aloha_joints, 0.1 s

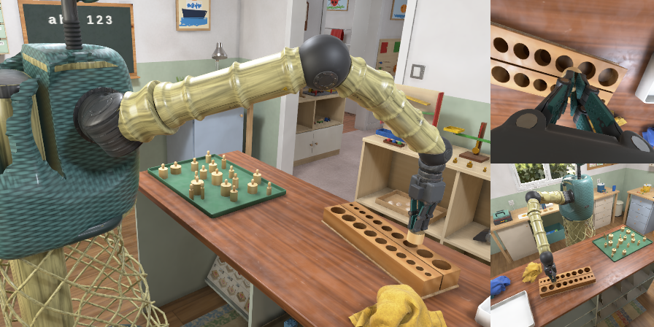R joints 125 46 11 71 -42 -57 4, 781 -670 146, -1 1 -100, -21 -98 0, 6. Torso joints 695. Base. Camera -284 -1191 727, 57 74 -36, 80 -60 3
[2.174, 0.803, 0.184, 1.245, -0.735, -0.988, 0.074, 0.05, 0.695, 0.000, 0.000, 0.000]

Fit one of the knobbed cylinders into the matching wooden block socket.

[2.124, 0.805, 0.204, 1.164, -0.715, -1.004, 0.026, 0.00, 0.695, 0.000, 0.000, 0.000]
